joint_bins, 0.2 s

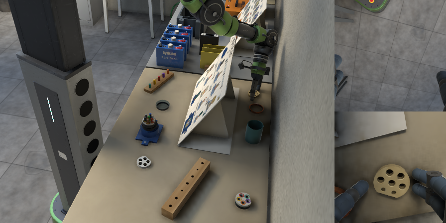R joints 30 36 28 -26 -95 -38, 484 -509 867, 0 0 -100, 97 23 0, 60, tips 0 -39 146, 12 38 147, -12 38 146. L joints 31 -16 126 -42 -104 -104, 272 420 1042, 0 0 -100, -51 86 0, 126, tips 0 75 145, 12 -74 147, -12 -74 147. Torso joints 813. Base. Camera -766 -939 1802, 63 45 -64, 58 -82 0

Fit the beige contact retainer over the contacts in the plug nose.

128 128 128 128 128 128 85 128 137 128 128 118 128 128 119 128 128 128 128 128 128 128 255 128 128 128 128 128 128 128 128 128 128 128 128 128
